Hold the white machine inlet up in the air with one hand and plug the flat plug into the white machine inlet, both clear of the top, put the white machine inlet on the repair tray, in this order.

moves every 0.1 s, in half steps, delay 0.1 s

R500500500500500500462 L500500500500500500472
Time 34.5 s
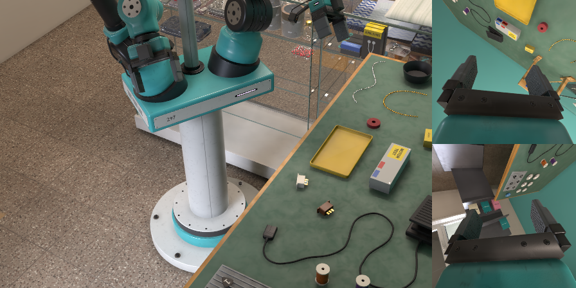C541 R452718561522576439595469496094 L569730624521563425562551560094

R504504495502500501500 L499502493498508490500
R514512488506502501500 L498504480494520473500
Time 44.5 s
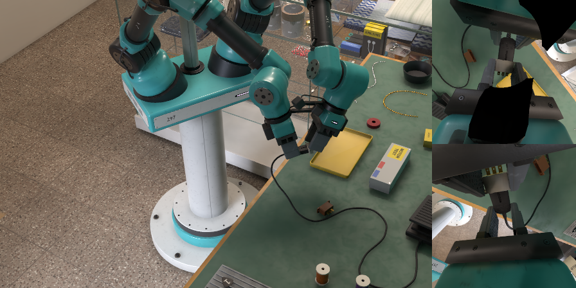C541 R534769550529594482509478403027 L546766553457587477491521597032

hold
hold
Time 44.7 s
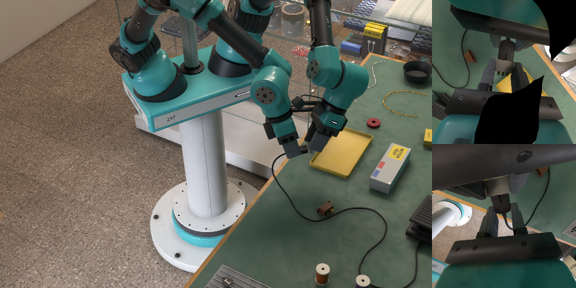C541 R534769550529594481509477403027 L546766553457587477491521597032

R510498502
R518498503
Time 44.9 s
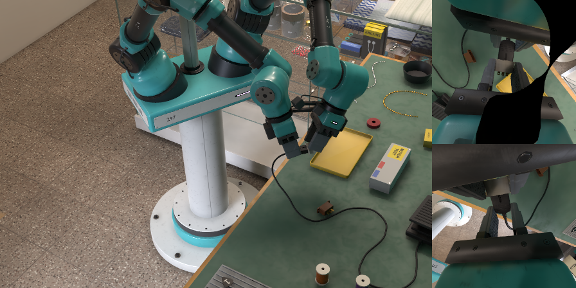C541 R534769550529594481509477403027 L546766553456587477491521597032

R518498503 L496502498
R516498503 L490502498499500502500
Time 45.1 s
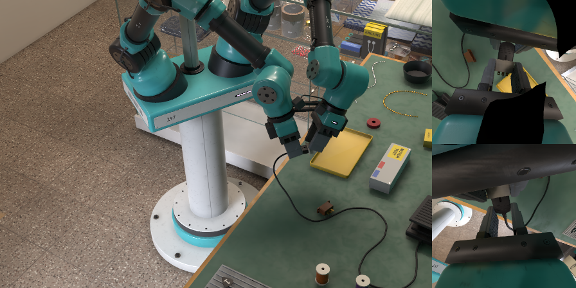C541 R536769551529594481509477403027 L546767553457587477491521597032

R518498503502498496500 L486502498498502504500
R520498504 L482502497
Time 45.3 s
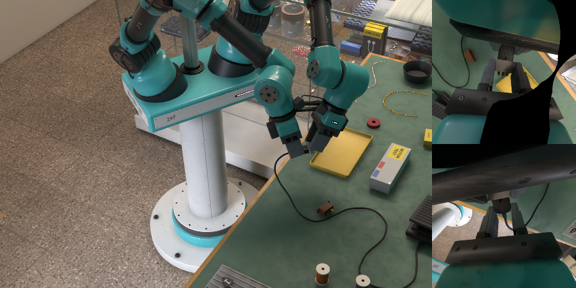C541 R536769551529594481509477403027 L546766553457587477490521597032

R520498504 L479504498
R518498503500498496500 L481504498500500504500
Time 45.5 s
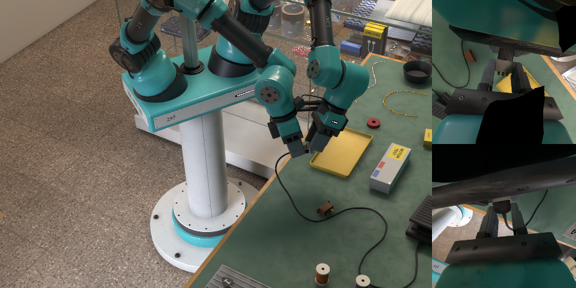C541 R537769551530594482509478403027 L546766553457587477491521597032

hold
hold
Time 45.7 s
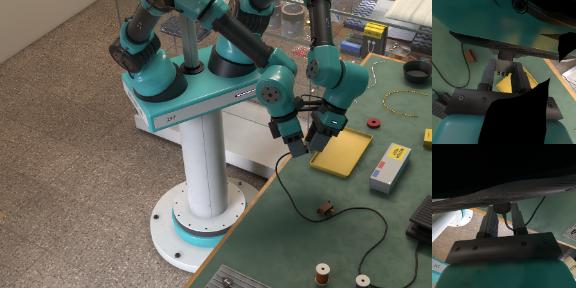C541 R537769551530594482509478403027 L546766553457587477490521597032

R507498503499500497500 L487504499
R499498502498500499500 L492504499501502503500
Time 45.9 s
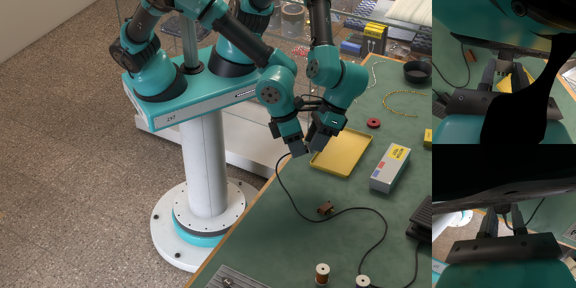C541 R537769551530594482509478403027 L546766553457587477490521597032

R493500501 L498504499500500500500
R489500500500500500500 L504502500
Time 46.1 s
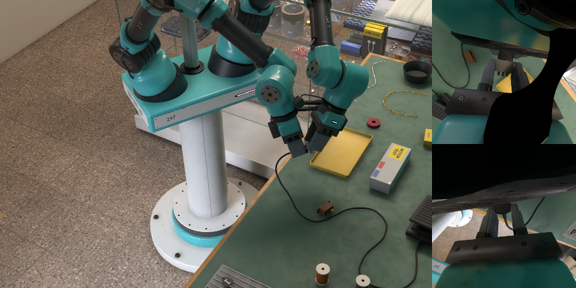C541 R537769551529594481509478403027 L546766553456587477491521597032

R491500501 L509502499501500498500
hold
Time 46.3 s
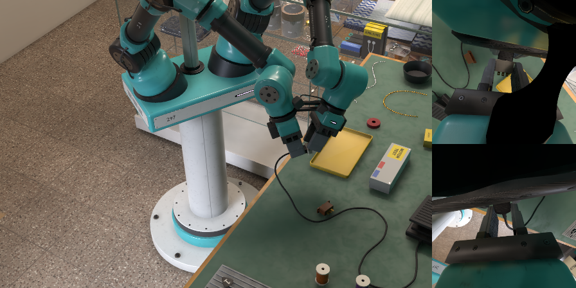C541 R537769551530594481509477403027 L545766553456587477491521597032

hold
hold
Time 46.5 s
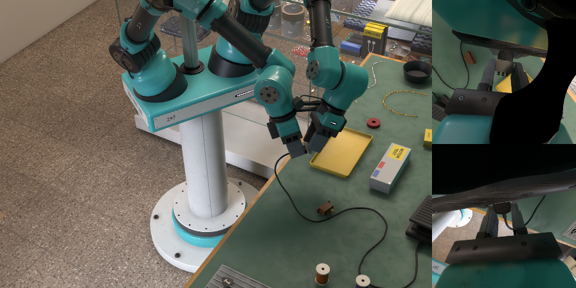C541 R537769551530594481509477403027 L545767553456587478491520598032

R496500500499500502529 L504500500
R499502502 L500500500500500500500
hold
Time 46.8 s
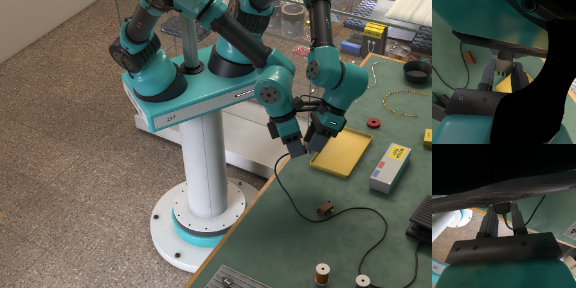C541 R537769551529594481509477403028 L545767553456587478491520597032

R500498500
R488486502
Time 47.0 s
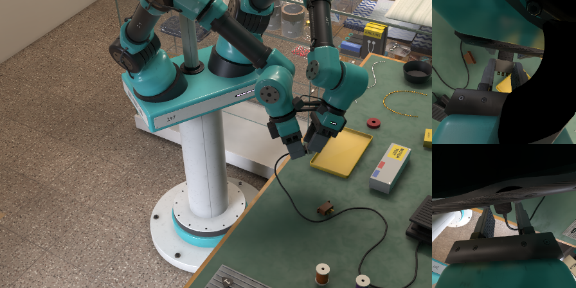C541 R536769551529594480509477403046 L545767553456587478491520598032

R476470505 L503500503500498500500
R459450509501500498500 L516504513503490503500
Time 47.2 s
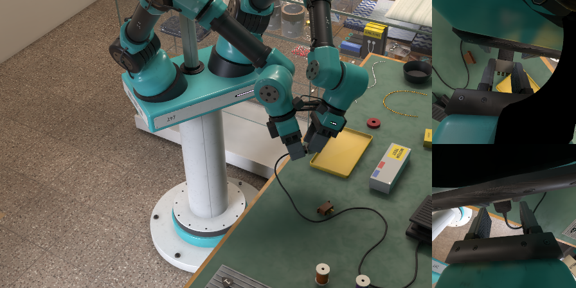C541 R536768551529594480509477403056 L545767553456587478491520598032

R449442509 L532508527507480509500
R445446507 L553514544509466515500
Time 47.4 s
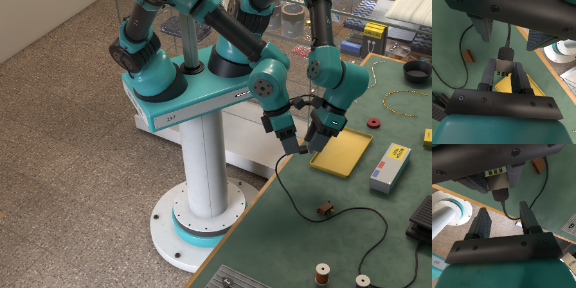C541 R531763552530594481509477403056 L547767555456587477487519597032

R449458507 L569522558513456516500
R461468505 L574530562515454517500
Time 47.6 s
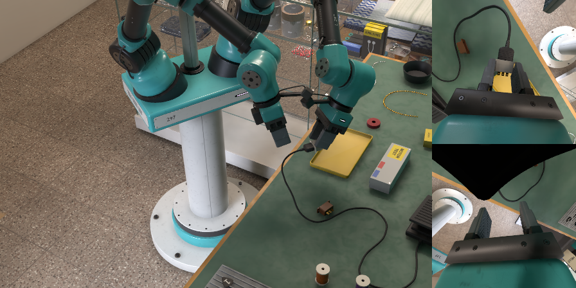C541 R525757553530593481509477403056 L552769559454585475475515596032

R473480502 L566542554513458516500
R487488501 L552554542510468513500
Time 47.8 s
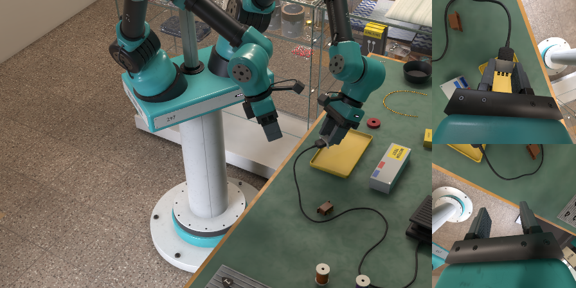C541 R521753553530593481509477403056 L560772566453584471458508590032

R494496499 L534562527508478508500
L516558513503490503500
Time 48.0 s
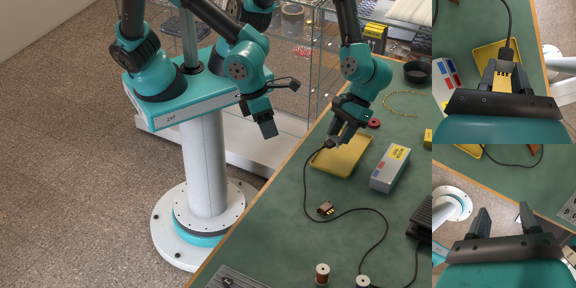C541 R519752554530593481509477403056 L566777571453582468446502584032

L505548504
L500536500
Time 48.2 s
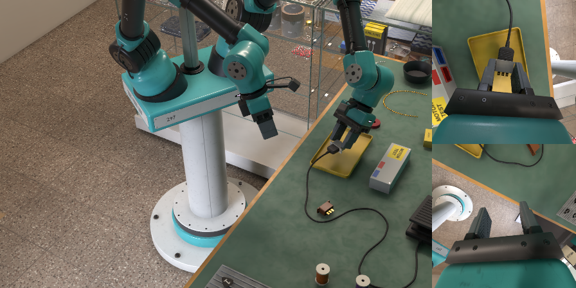C541 R519752553530594481509477403056 L568784572453582467442500582032

L498524499
L500514500
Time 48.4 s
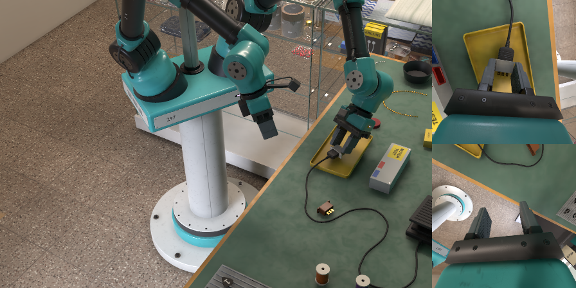C541 R519752553530594481509477403056 L568788572453582467442500582032

L500508500
hold
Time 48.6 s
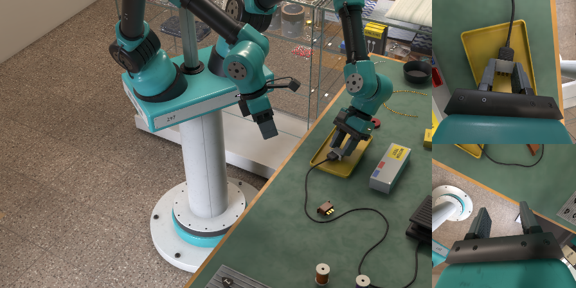C541 R519752553530594481509477403056 L568790572453582467442500582032

hold
L500502500500500500522
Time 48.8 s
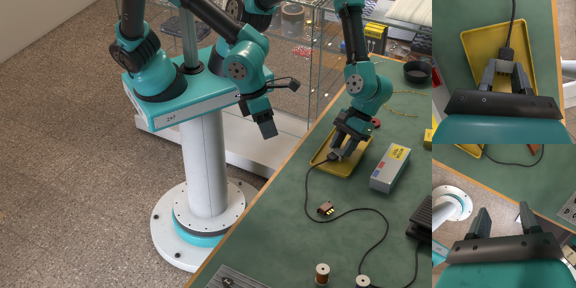C541 R519752553530594481509477403056 L568790572453582467442500582032

hold
hold
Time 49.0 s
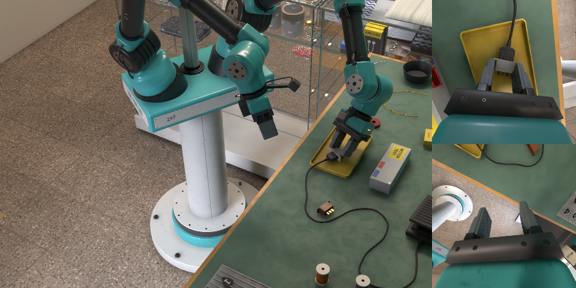C541 R519752553530594481509477403056 L568790572453582467442500582039

hold
hold
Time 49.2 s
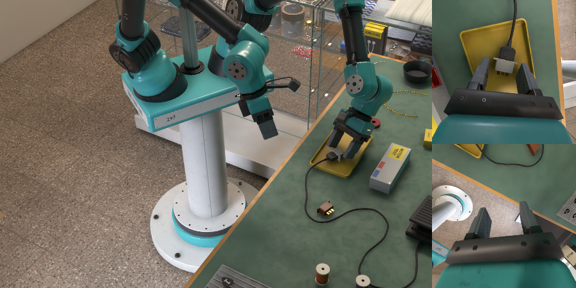C541 R519752553530594481509477403056 L568790572453582467442500582054

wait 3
L502496501
L507480505
